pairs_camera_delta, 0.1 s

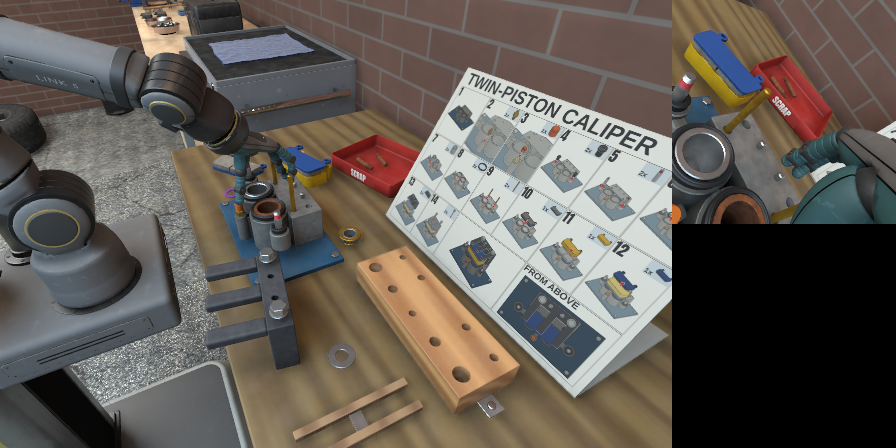R -118 -62 622, 3 79 62, 70 -45 55, 81, tips 13 -10 103, 20 88 105, 5 88 105. Base. Camera 457, -3 -79 -62

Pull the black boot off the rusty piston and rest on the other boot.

position x=+0 y=+18 z=+14 grip=-6 thumb thumb_x=+0 thumb_y=+5 thumb_z=+1 index index_x=+0 index_y=-5 index_z=+1 middle middle_x=+0 middle_y=-5 middle_z=+0 | base forward=+0 left=+0 turn_left=+0.0
